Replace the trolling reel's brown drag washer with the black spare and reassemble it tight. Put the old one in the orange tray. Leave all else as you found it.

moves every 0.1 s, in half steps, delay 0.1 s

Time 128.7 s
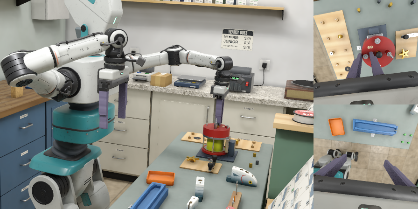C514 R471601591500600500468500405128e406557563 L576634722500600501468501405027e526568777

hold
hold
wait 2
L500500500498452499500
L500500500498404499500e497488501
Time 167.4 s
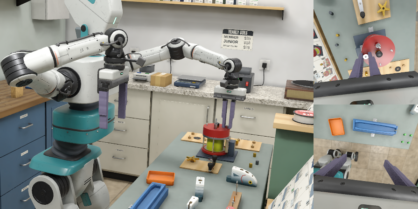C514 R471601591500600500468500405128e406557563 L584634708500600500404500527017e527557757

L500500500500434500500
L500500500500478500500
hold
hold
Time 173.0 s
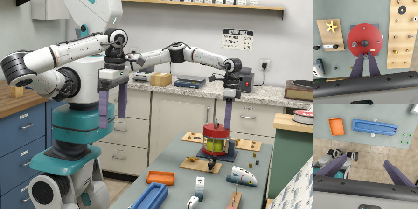C514 R471601591500600500468500405128e406557563 L584633708500600500511500599016e529561759

L500500500500386500500
L500500500500386500500
L500500500500388500500
L500500500500388500500
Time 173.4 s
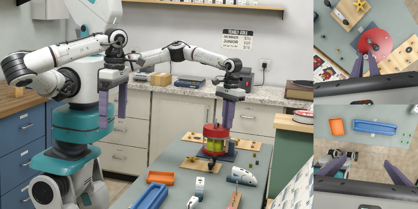C514 R471601591500600500468500405128e406557563 L584633708500600500431500573016e528560758

L500500500500386500500e494484494
L500500500500386500500
L500500500500394500510
L500500500500436500500
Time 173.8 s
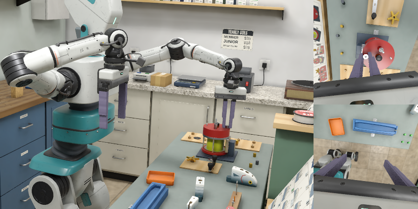C514 R471601591500600500468500405128e406557563 L584633708500600500400500495016e527557757

L500500500500478500500
hold
hold
hold
L500500500500550500500
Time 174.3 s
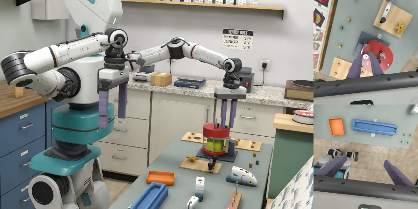C514 R471601591500600500468500405128e406557563 L584633708500600500403500476026e527556757

L500500500500598500500
L500502500500612500500
L500500500501612498500
L500500500500612500500
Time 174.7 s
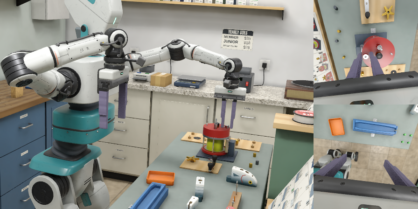C514 R471601591500600500468500405128e406557563 L584633708500600500406500534026e528558758

L500500500500614500500e502506504
L500500500500614500500
L500500500500612500500
L500502500500612500500
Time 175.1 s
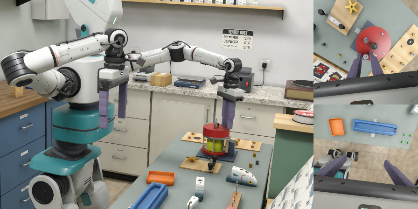C514 R471601591500600500468500405128e406557563 L583633708500600500465500594026e528560758

L500500500500614500500
L500500500500614500500
L500500500500612500500
L500500500499612502500e499504502
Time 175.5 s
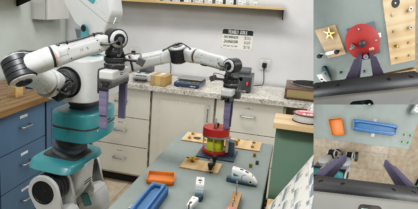C514 R471601591500600500468500405128e406557563 L584633708500600501549500587026e529563759

L500500500499614502500
L501498498500614500500
L500500500500612500500
L499502502500612500500
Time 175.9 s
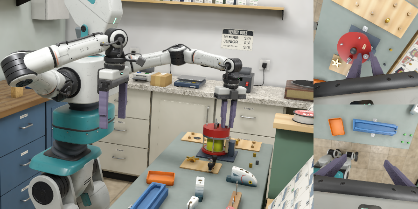C514 R471601591500600500468500405128e406557563 L584633708500600500598500519026e529564760

L500500500500614500500
L501500498500614500500
L500500500500614500500e502504501
L500500500500612500500
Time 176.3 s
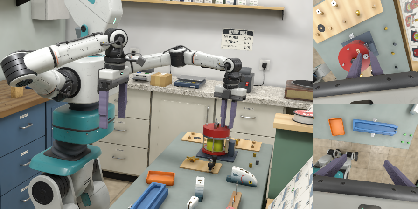C514 R471601591500600500468500405128e406557563 L584633708500600500578500437026e530567760

L500500500500612500500
L499502502500614500500
L500500500500606500482
L500500500502564501500
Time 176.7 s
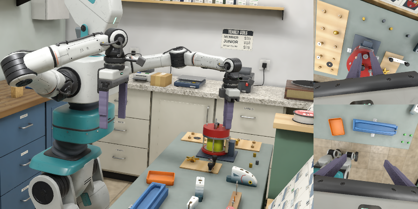C514 R471601591500600500468500405128e406557563 L583633708500600500502500400026e530568761

L500500500502522501500
hold
hold
hold
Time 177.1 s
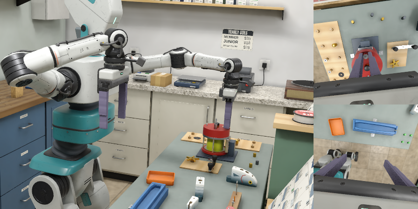C514 R471601591500600500468500405128e406557563 L584633708500600500473500404017e530569760

hold
hold
L500500500498452499500e499490502
L500500500498404499500
L500500500500388500500
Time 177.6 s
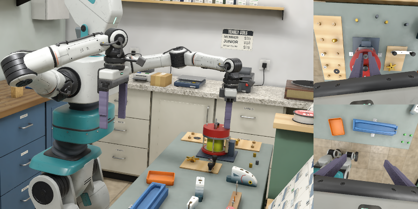C514 R471601591500600500468500405128e406557563 L584633708500600500488500401017e530568760

L500500500500386500500
L500500500500386500500
L500500500500386500500
L500500500500386500500e497488498
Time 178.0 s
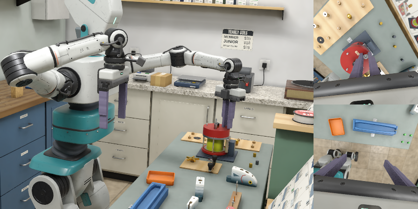C514 R471601591500600500468500405128e406557563 L584633708500600500576500434017e530567760

L500500500500388500500
L500500500500388500500
L500500500500386500500
L500500500500386500500
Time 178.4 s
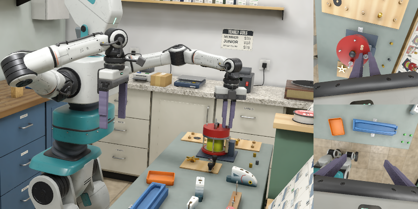C514 R471601591500600500468500405128e406557563 L584633708500600500599500515017e529565760

L500500500500388500500
L500500500500388500500e497486498
L500500500500386500500
L500500500500386500500
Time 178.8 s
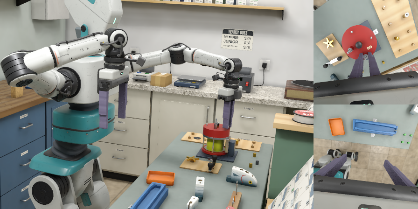C514 R471601591500600500468500405128e406557563 L584633708500600500552500585017e529563759

L500500500500386500500
L498500499500388500500
L498500499500388500500
L498500499500386500500
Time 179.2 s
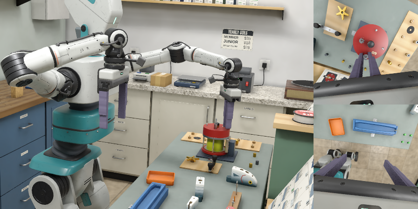C514 R471601591500600500468500405128e406557563 L584633708500600500469500595017e529561759

L498500499500386500500e496482492
L498500499500388500500
L498500499500388500500
L498500499500386500500
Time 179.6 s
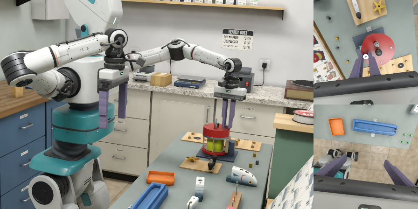C514 R471601591500600500468500405128e406557563 L584633708500600500412500547017e528558758

L500500500500394500510
L500500500500436500500
L500500500500478500500
hold
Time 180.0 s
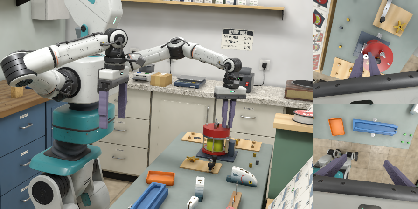C514 R471601591500600500468500405128e406557563 L584633708500600500403500477017e527556757

hold
hold
L500500500
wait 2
L500500500500548500500
L500500500500596500500
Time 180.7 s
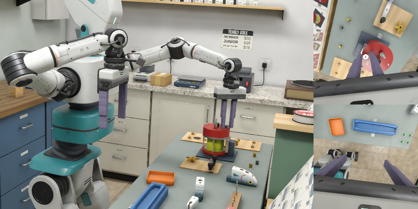C514 R471601591500600500468500405128e406557563 L584633708500600500402500481027e527556757

L500500500500612500500
L500500500500612500500
L500500500500614500500
L500500500500614500500
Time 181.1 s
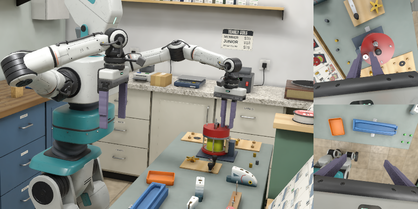C514 R471601591500600500468500405128e406557563 L583633708500600500415500553027e528559758

L500500500500612500500e502504501
L500500500500612500500
L501500498500614500500
L502500501500614500500
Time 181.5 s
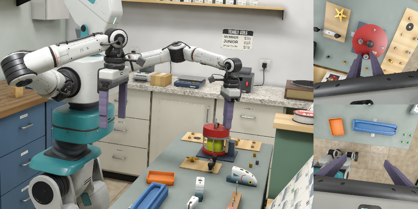C514 R471601591500600500468500405128e406557563 L583633708500600500496500600027e528561759

L502500501500612500500
L500500500500612500500
L500500500500614500500
L500500500500614500500
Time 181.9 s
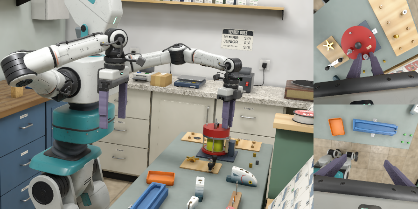C514 R471601591500600500468500405128e406557563 L584633708500600500574500567027e529563759

L498502499499614502500e500502500
L500500500500614500500
L500498500500612500500
L500500500500612500500
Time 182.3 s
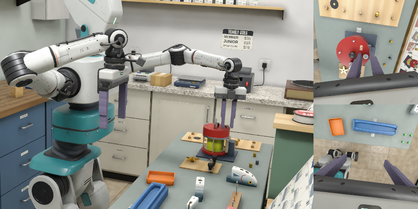C514 R471601591500600500468500405128e406557563 L584633708500600500600500497027e529564760

L500500500500612500500
L500500500500614500500
L500502500500614500500
L500500500500612500500
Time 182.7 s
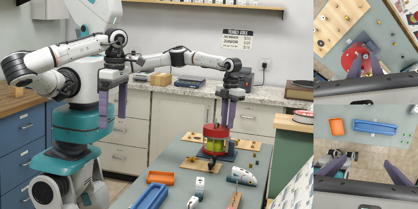C514 R471601591500600500468500405128e406557563 L584633708500600500554500416027e530567761

L500500500500612500500e501500498
L500500500502606501481
L500500500500566500500
L500500500500522500500
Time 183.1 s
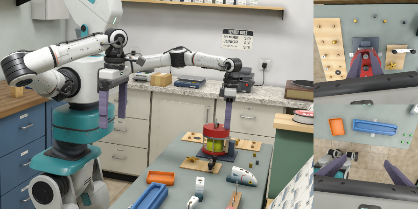C514 R471601591500600500468500405128e406557563 L584633708500600500477500403027e530567760

hold
L500500500
hold
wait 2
L500500500500452500500
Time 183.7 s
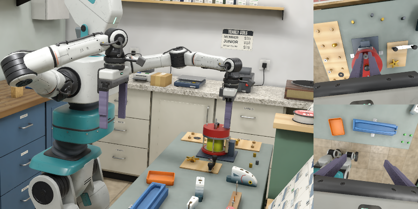C514 R471601591500600500468500405128e406557563 L584633708500600500474500404017e530568760

L500500500500404500500
L500500500500388500500
L500500500500386500500
L500500500500386500500e498490499
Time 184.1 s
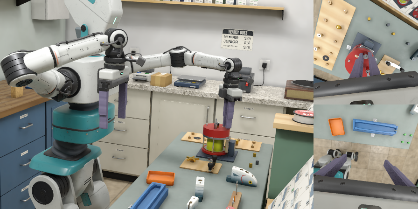C514 R471601591500600500468500405128e406557563 L584633708500600500541500409017e530567761

L500500500500388500500
L500500500500388500500
L500500500500386500500
L500500500500386500500
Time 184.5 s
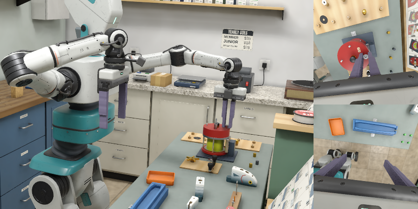C514 R471601591500600500468500405128e406557563 L584633708500600500592500462017e530566760

L500500500500386500500e498488496
L500500500500388500500
L500500500500388500500
L500500500500386500500
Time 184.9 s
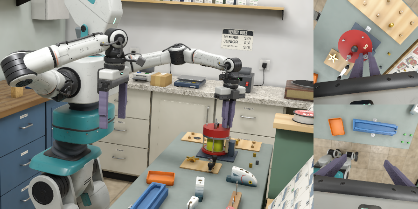C514 R471601591500600500468500405128e406557563 L584633708500600500583500555017e529564760

L500500500500386500500
L500500500500386500500
L500500500500386500500e497486493
L500500500500388500500
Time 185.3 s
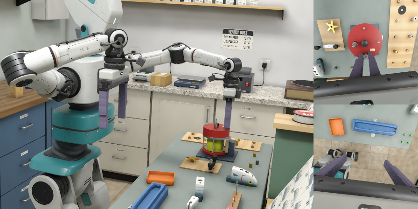C514 R471601591500600500468500405128e406557563 L584633708500600500511500599017e529562759

L500500500500388500500
L500500500500386500500
L500500500500386500500
L500500500500388500500
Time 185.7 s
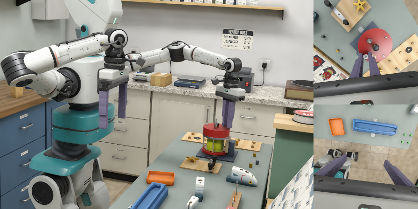C514 R471601591500600500468500405128e406557563 L584633708500600500439500580017e528560758

L500500500500388500500e497486493
L500500500500386500500
L500500500500394500510
L500500500500434500500
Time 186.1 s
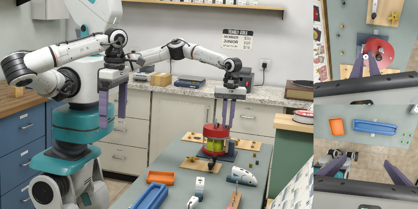C514 R471601591500600500468500405128e406557563 L584633708500600500400500495017e528557757

hold
hold
hold
hold
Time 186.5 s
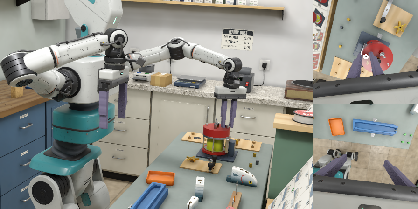C514 R471601591500600500468500405128e406557563 L584633708500600500403500476027e527557757

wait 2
L500500500500548500500
L500500500500596500500
L500502500500612500500
L500500500500612500500e502508504
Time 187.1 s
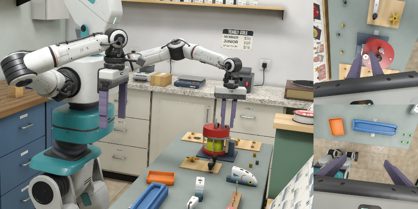C514 R471601591500600500468500405128e406557563 L584633708500600500401500512027e528558757

L500500500500612500500
L500500500500614500500
L500500500500614500500
L500500500500614500500
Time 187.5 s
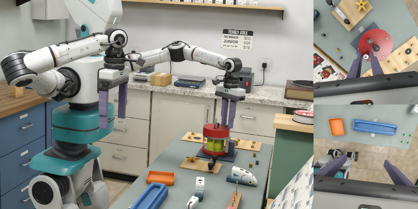C514 R471601591500600500468500405128e406557563 L584633708500600500445500584027e528560758

L500500500500612500500
L500500500500612500500e501504503
L500500500500614500500
L500500500500614500500
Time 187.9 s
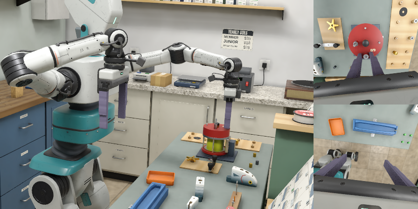C514 R471601591500600500468500405128e406557563 L583633708500600500528500596027e529562759

L500502500499612502500
L502500501499612502500
L500500500500614500500
L498500499500614500500e499502502
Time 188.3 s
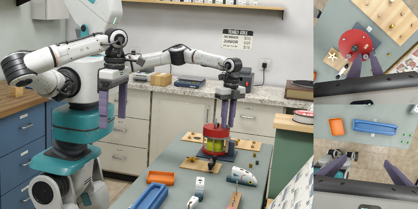C514 R471601591500600500468500405128e406557563 L584633708500600500592500540027e529565760

L500500500500612500500
L500500500500612500500
L500500500500614500500
L500500500500614500500
